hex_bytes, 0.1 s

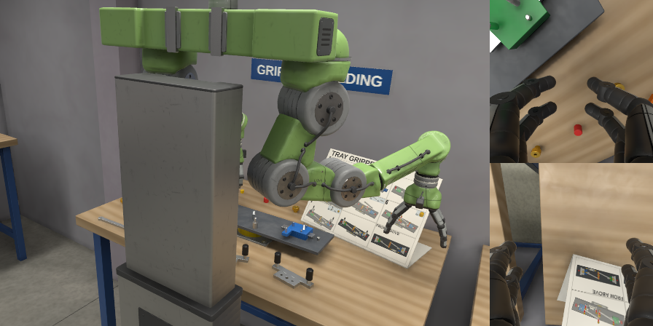R 502 524 993, 0 100 0, -89 0 46, 126, tips 18 -74 147, 18 74 147, -18 74 147, -18 -74 147. L -25 576 1462, -1 100 0, -30 0 95, 36, tips 18 26 147, 18 -27 147, -18 -26 147, -18 26 146. Base. Camera 1534, 1 32 95, 100 -4 0

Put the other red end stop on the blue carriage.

8008008008008008000008008008008008008008008008008008008007988168007FF7F2996B65800800800800800800800800800800800800800800800
